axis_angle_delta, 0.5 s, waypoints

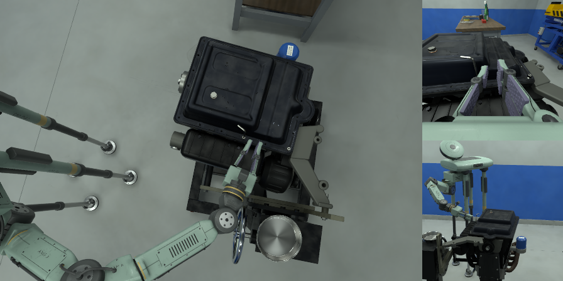R 444 729 1016, -50 82 -28, 86 52 1, 18. Camera 476 552 1885, -14 9 -99, 56 83 0

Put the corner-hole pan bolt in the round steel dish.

position: 5.0 5.4 -1.6; rotation: -0.06 -0.11 -0.99 37.2
